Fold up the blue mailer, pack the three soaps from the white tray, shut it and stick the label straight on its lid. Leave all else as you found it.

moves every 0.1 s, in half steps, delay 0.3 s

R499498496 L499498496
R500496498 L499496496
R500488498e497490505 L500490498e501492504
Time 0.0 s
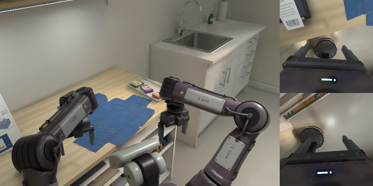C529 R534676472500600500587500550110e582610413 L437677454500600500587500550110e434611375

R499478496e499478504 L500480498e501482504
R499468496e499468504 L499470496e499472504
R499460496e496462503 L499460496e501464504
R500452498e494456501 L499452496e505460505
R500446498e490454500 L499446496e513458504
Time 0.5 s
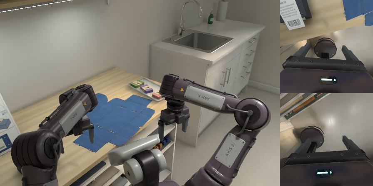C529 R534673472500600500587500550110e582608413 L437674455500600500587500550110e434609375

R499450496e492456501 L500452498e509460504
R499454496e494458503 L500456498e505462505
R500460498e497460505 L499460496e499464504
R500460498e497460505 L499460496e501464504
R499458496e496460503 L499458496e503462506
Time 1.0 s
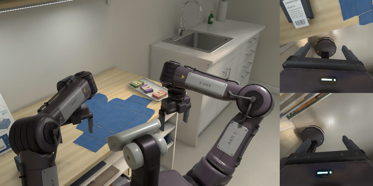C529 R534660472500600500587500550110e581596412 L437661454500600500587500550110e435597375

R499458496e497460505 L499460496e501462504
R499458496e497460505 L499460496e501462504
R499460496e497460505 L500460498e501464506
R500460498e496458503 L500458498e503462506
R500458498e497458505 L499458496e503460504
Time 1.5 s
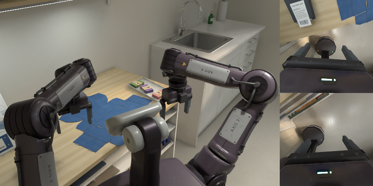C529 R534648472500600500587500550110e581585412 L437649454500600500587500550110e435586375

R499456496e497458505 L499458496e501460504
R499456496e497458505 L499458496e501462504
R499458496e497460505 L499460496e501462506
R499458496e497460505 L499458496e501462506
R499458496e497458505 L499458496e501462506
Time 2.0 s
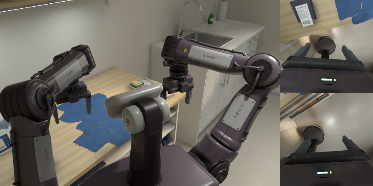C529 R534637472500600500587500550110e581573412 L437638454500600500587500550110e435575375

R500458498e497458505 L499458496e501462504
R500458498e497458505 L499460496e501462504
R499460496e497458505 L499460496e501462504
R499464496e499462506 L499466496e497464505
R499474496e501470508 L499474496e493470505
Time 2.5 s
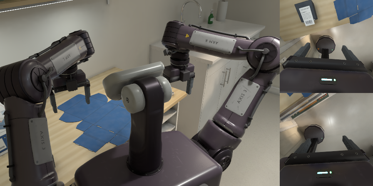C529 R534626472500600500587500550110e581562412 L437626454500600500587500550110e435563375

R497484496e499482506 L499484496e497484505
hold
hold
hold
hold
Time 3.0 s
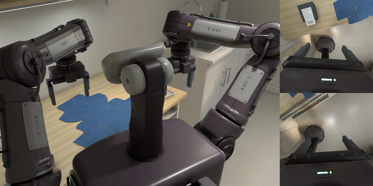C529 R533619472500600500587500550110e582553413 L437620454500600500587500550110e433554375

hold
R501498496
R504500499500502500500
R511502502500508502500
R520506506503514504500
R531512512503522506500
R539520515501528506500
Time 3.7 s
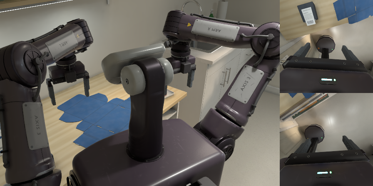C529 R534619472500600500587500550110e582553413 L437620454500600500587500550110e434554375

R546528518501534508500e535528503
R548538519500538510500e541536502
R550548517500542510500e546546507
R548560517498546511500e549554511
R543572514494548511500
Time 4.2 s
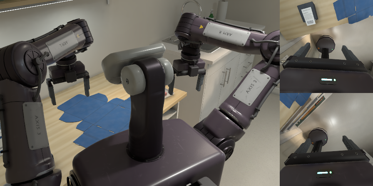C529 R543624476494600502596505528110e591559413 L437620455500600500587500550110e434554375

R534586510492546512500
R522596506490544512500
R505600503490538512500e536590528
R488604500490530512500e528596531
R467606498490520512500e515598538
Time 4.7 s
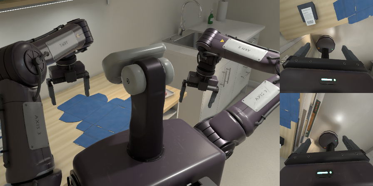C529 R556643481484599502598516485110e605576415 L437620454500600500587500550110e434554375

R446604496490506512500e505600546
R427598493494494511500e492600552
R413588490498484511500e478592557
R400578489500476508500e465586560
R393566486503470506500e452572566
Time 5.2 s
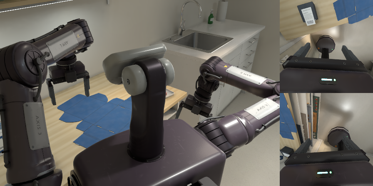C529 R550673482472596496588525460110e611602424 L437619454500600500587500550110e434554375

R391556484505468503500e441554566
R395542485506466501500e431544566
R403534484507466497500e426528563
R414526486507468495500e425512557
R427516492509470492500e425498553
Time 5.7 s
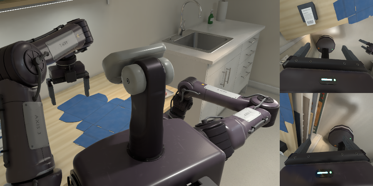C529 R522694480467594489593531482110e601623440 L437620455500600500587500550110e434554375

R438512496510472490500e425490547
R449506500512474490500e434486537
R460502504512476490500e435482533
R469498508512480488500e442480525
R475496509510482490500e451476520
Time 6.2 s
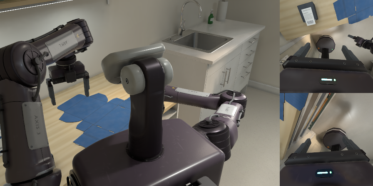C529 R500701478477596487596525513110e581625456 L437620455500600500587500550110e434554375

R481496510510486490500e458480514
R487494509509490492500e462484513
R493494505507492495500e473484509
R496496503506494497500
R498496500
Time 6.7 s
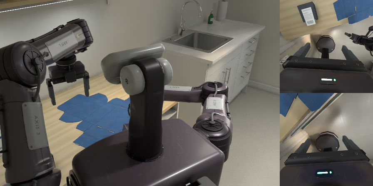C529 R491701481489599494594512533110e567619462 L437620455500600500587500550110e434554375

R500498498
L499500496
hold
hold
hold
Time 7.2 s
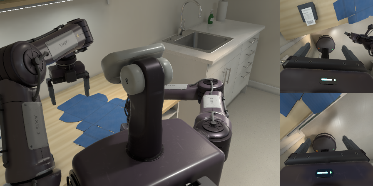C529 R490701482492600497592508538110e564617463 L437620455500600500587500550110e434554375

R499498496
R499496494
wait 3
B500499501
B501495503
B503489507
B504483510
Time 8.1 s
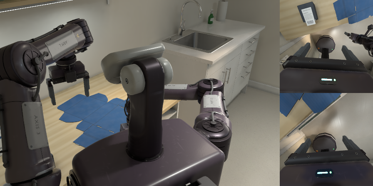C529 R490700482492600497592508538110e564617463 L437620455500600500587500550110e434554375

B506478513
B507473517
B508468520
B509464522
B511460525
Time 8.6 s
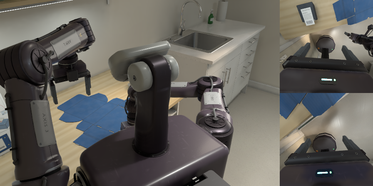C529 R491700486492600497591508540110e566617470 L438620457500600500585500553110e438554378

B512456528
B512452530
B513449531
B514446533
B515444535
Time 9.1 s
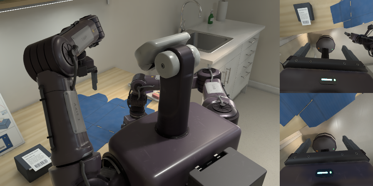C529 R493700500493600496587508549110e569617490 L444619466500600500580500560110e450554387

B516443536
B516441537
B516440538
B517439538
B517439538
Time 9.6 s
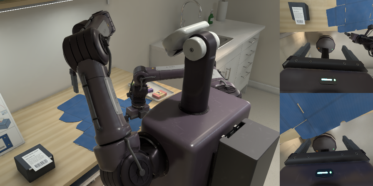C529 R495700520493600495580508559110e571617520 L450619480500600500571500570110e467554403

B516440538
B516441537
B516442536
B515444535
B514446534
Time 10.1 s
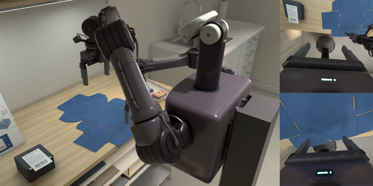C529 R493701542494600494570508571110e569617553 L455620496500600500560500580110e483554422

B514449532
B513453529
B512456527
B510460525
B509464523
